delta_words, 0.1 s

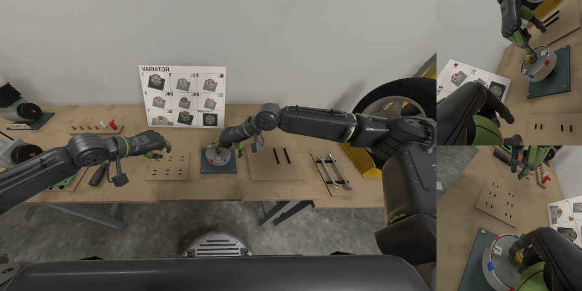R 41 476 340, 0 100 0, -97 0 23, 53, tips 15 -1 124, 16 91 126, 6 43 74, -10 40 66, -21 39 60. L -202 443 316, 8 95 31, -80 24 -56, 8, tips 15 -31 124, 15 -63 125, 6 -44 74, -10 -40 66, -21 -39 60. Base. Head -1 51. Camera 1353, 0 78 62, 100 0 0

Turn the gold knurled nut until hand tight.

R left 4 away 17 tipaway 0 open 2t500500501i498504499m500500500r500500500l500500500 L right 0 open 1t500500500i500499501m500500500r500500500l500500500 B500500500
